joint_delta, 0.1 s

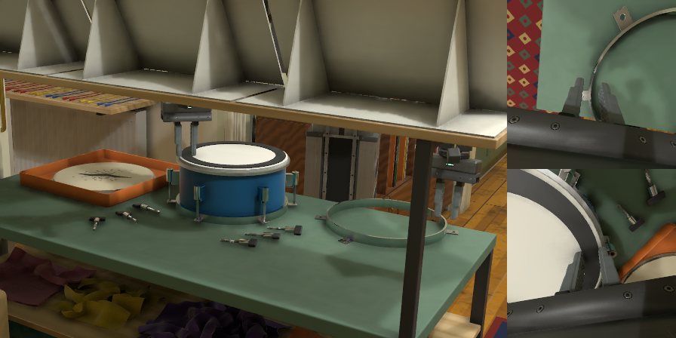R joints 100 39 -115 111 -70 0 -49, 483 -282 959, 0 0 -100, 50 -87 0, 22. L joints 94 44 -125 111 -53 -15 -42, 482 314 877, 14 -3 -99, -25 -97 0, 24. Torso joints 799. Base. Camera 2031 296 1386, -93 -25 -27, -27 96 3

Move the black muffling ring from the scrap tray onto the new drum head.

R499501499500501499499512 B500500500
